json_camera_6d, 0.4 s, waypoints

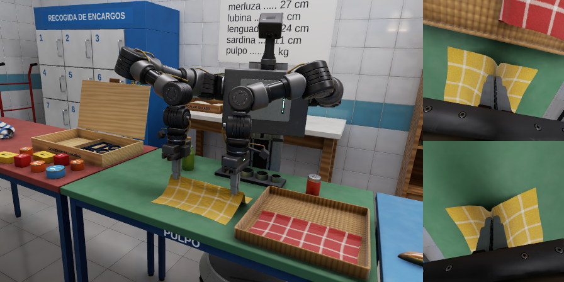R -124 121 1048, -4 96 26, 47 -21 85, 2. L 74 156 948, -4 96 26, -47 21 -85, 2. Base. Camera 466, 4 -96 -26
{"right": {"position": [-0.124, 0.121, 1.048], "rotation": [-0.880, -0.157, 0.448, 0.473, -0.214, 0.855], "gripper": 0.002}, "left": {"position": [0.074, 0.156, 0.948], "rotation": [0.880, 0.159, -0.448, -0.473, 0.214, -0.855], "gripper": 0.002}, "base": [0.000, 0.000, 0.000]}

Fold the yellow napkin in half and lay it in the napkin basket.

{"right": {"position": [-0.115, 0.034, 1.022], "rotation": [-0.886, -0.160, 0.435, 0.462, -0.216, 0.860], "gripper": 0.004}, "left": {"position": [0.084, 0.068, 0.925], "rotation": [0.884, 0.157, -0.440, -0.466, 0.216, -0.858], "gripper": 0.000}, "base": [0.000, 0.000, 0.000]}
